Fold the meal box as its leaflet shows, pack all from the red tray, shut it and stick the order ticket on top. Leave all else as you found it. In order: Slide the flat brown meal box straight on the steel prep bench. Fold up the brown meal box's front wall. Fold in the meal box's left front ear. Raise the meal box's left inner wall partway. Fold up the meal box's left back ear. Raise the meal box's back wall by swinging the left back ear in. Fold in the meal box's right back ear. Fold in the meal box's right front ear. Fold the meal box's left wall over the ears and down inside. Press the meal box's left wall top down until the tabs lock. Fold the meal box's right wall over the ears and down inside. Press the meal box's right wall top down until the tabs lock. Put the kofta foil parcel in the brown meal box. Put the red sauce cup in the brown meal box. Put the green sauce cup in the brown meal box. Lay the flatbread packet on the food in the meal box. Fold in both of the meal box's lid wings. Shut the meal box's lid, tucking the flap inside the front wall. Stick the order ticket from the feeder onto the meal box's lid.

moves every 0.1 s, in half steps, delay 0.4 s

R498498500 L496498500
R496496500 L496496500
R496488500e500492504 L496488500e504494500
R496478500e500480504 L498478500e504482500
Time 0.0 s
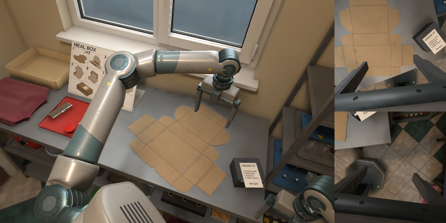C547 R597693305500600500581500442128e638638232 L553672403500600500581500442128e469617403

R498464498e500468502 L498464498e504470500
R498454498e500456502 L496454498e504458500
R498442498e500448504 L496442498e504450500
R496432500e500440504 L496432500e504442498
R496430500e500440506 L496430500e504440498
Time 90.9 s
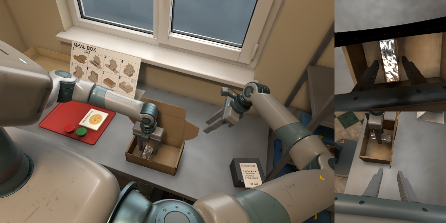C547 R551688405453587513532503595040e600623312 L489737404499600500595501470065e409643410

L444376506500506500500e440428535
L409384510500512500500e410424536
L375412519500524500500e379432529
L347440527500534500500e353444516
L330466537500542500500e340454501
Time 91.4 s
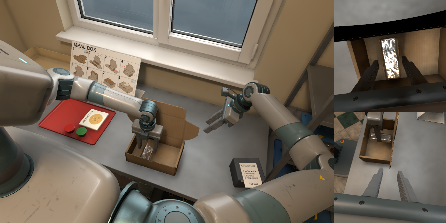C547 R551689405453587513532503595040e600623312 L488731405499600500595501470065e406640412

L324484542498544502500e334458489
L322496546498542502500e339462477
L324504550498540502500e341464467
L323506554500538502500e348466457
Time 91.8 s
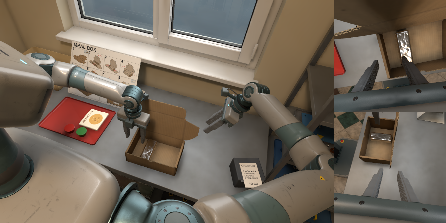C547 R551688405453587513532503595040e600623312 L471715407500600501592500460065e389628417

L325508556500538500500e356466450
L325508556500536500500
L325514556500536502500
L327522556500538502500
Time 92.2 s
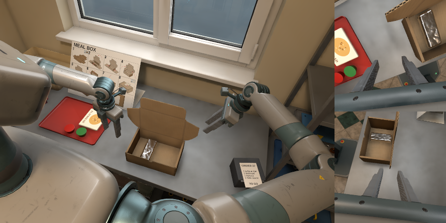C547 R551688405453587513532503595040e600623312 L444714415500600501580500440065e362622414

L335530555502540500500
L358534548502534500500e426488449
L388530537502528500500e453490466
L429520523502518502500e477492483
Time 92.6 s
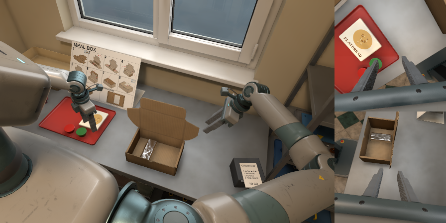C547 R551688405453587513532503595040e600623312 L416716424500600500566500425065e339617405

Le492498494
L486502503
hold
hold
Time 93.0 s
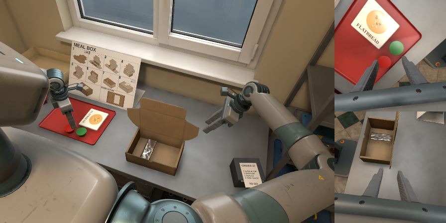C547 R551688405453587513532503595040e600623312 L393721432501600500550500413065e325615396

L500498498500500500500
L500498498
hold
L500504498
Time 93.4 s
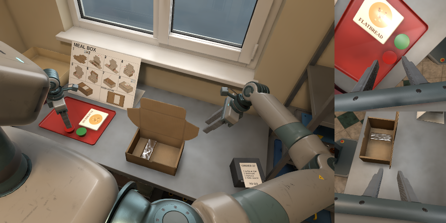C547 R551688405453587513532503595040e600623312 L388722434500600501546501411065e324614395

L498534498500492500500
L494566498498486500500
L494576498498486500500
L498566498
L498548498
L500534498
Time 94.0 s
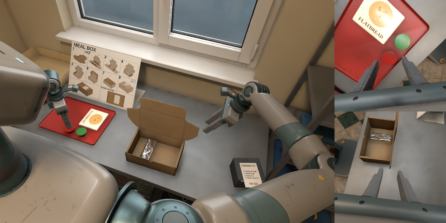C547 R551688405453587513532503595040e600623312 L388725434500600501548501412065e324615395

hold
hold
L500502498
hold
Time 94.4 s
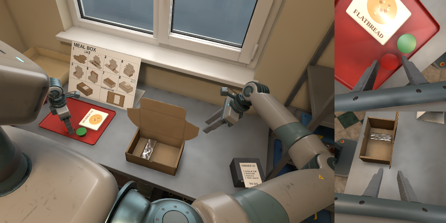C547 R551688405453587513532503595040e600623312 L387736434500600499552499415065e327620397

hold
hold
L500498498500500500497
L500498498500500500497
